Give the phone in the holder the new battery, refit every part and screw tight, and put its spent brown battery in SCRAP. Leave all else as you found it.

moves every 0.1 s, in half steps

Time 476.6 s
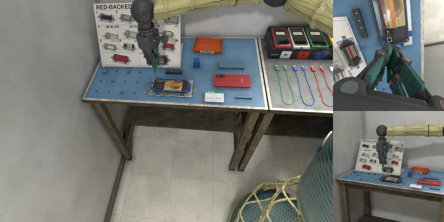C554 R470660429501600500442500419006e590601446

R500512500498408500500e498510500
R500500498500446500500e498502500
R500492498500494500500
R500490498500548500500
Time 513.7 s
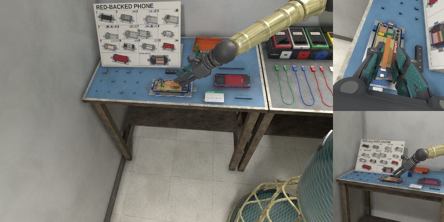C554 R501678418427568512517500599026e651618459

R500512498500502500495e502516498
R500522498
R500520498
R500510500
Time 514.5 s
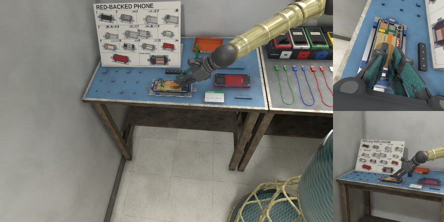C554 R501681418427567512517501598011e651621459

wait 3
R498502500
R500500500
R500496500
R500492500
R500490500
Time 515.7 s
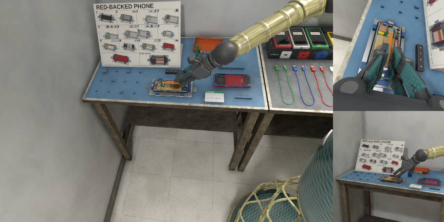C554 R501678418427568513518501598011e651619459

R523488510
R544494524
R565502536
R579508541e597492493
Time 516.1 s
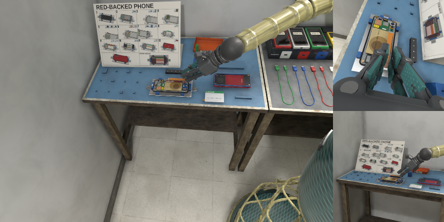C554 R508677422427568513518500598011e662616459

R583508542e598496487
R579508541e592490484
R569508536
R544518524
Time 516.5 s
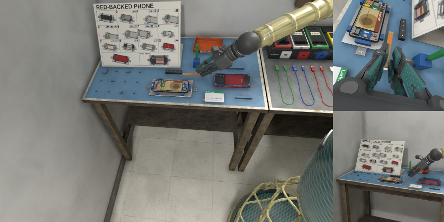C554 R526679431427567513518501598011e682615456

R521528510
R504534502
R500532502
R500522500
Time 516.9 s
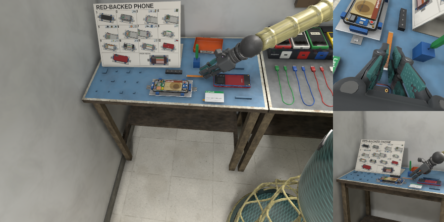C554 R529685433427568512518501598011e684616455

R500510498
hold
hold
R500502498500500500512
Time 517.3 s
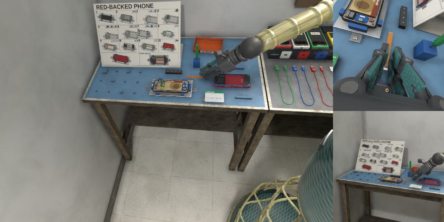C554 R529686433427567513518500598011e684617455

hold
hold
hold
hold
R498498500
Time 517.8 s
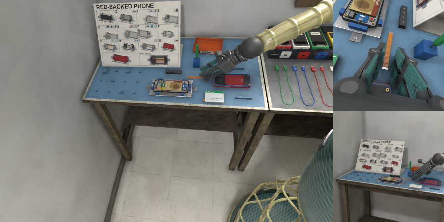C554 R529686433427567513518500598023e684617455

R498494500
R498490498
R498478498
R498464498
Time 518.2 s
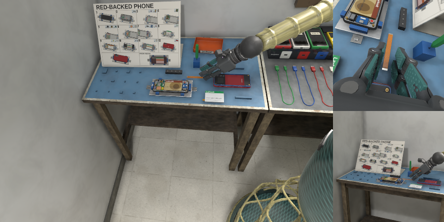C554 R529684433427567513518500598023e684616455

R482458494498500496500
R451460483497500486500
R420470473498498478503e385480524
R403486467497498472500
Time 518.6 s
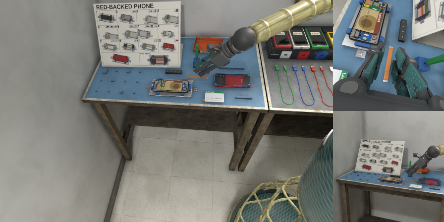C554 R520676430433574511517500599026e672611458

R397498464497498470500
R395498464497498470500
R395498462497498470504e342480494
R397500464497498470500
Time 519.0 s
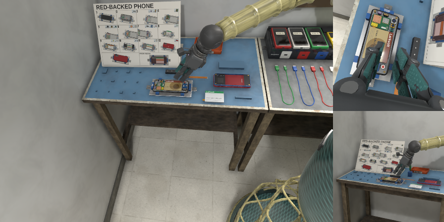C554 R498676423451587508515500599030e638606460

R399500465497498472500
R403498467496498474500
R420506471496498476500
R451518481498498482500
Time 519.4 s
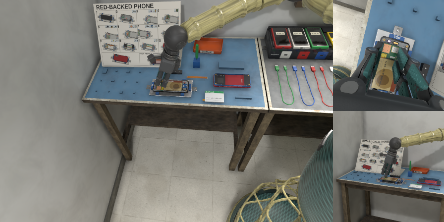C554 R477677416470595504514500599030e607602453

R479520492499498488503
hold
hold
hold
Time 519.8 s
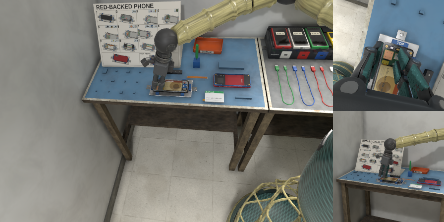C554 R475679415475597503513500599033e602602451

R500500500
hold
hold
hold
R500506498500502500489
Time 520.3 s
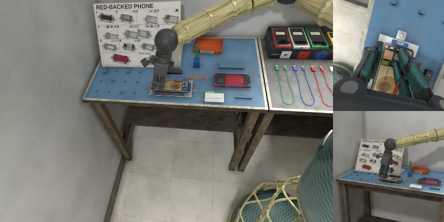C554 R474679415475597503513500599033e602602451

R500512500500502500488
R500518500
R500518500
R500514498e502516500
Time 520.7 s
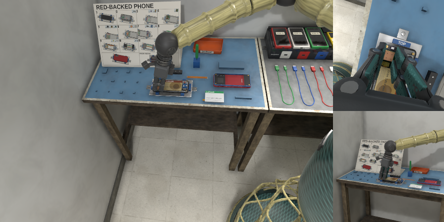C554 R475683415475597503513500599021e601604451

R500506500500500500491e502514500
Re500504500
hold
hold
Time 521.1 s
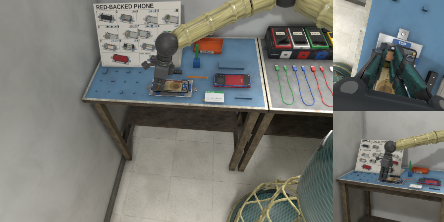C554 R475683415475597503514500599015e602605451

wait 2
R500502500
R500498500
R500496500
R500492500
R500488500
R500488500
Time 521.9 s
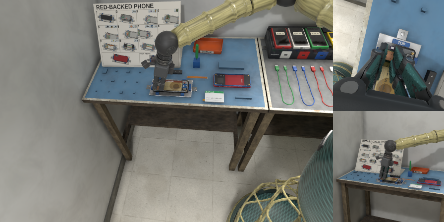C554 R475682415475597503514500599015e602604451

R500490500
R498488500
R488486499
R470486497
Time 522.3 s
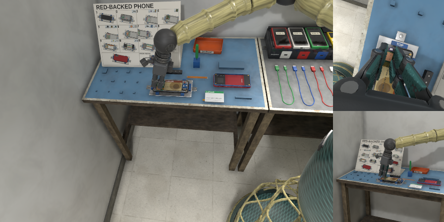C554 R473679416475597503513500599015e601603451

R442496499
R416508500
R402514499
R398516499
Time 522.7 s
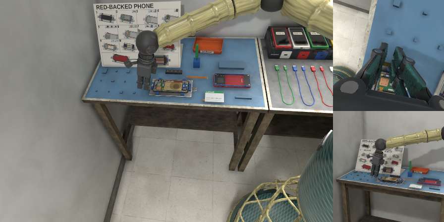C554 R455681416476597503513500599015e587604444

R404514499e420524449
R416514498
R448522499
R478526500
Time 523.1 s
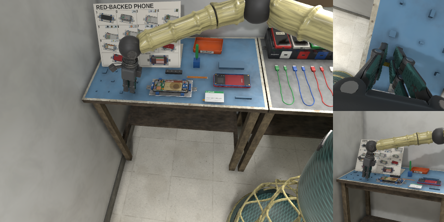C554 R440685416476597503514500599015e572609435

R498522500
R502512500
hold
hold
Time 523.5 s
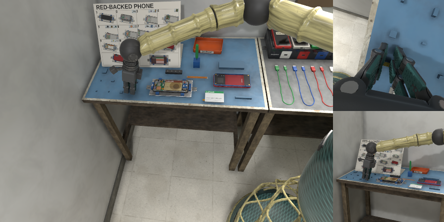C554 R440687416475597503513500599015e572610434

R498502500500500500510
hold
hold
hold
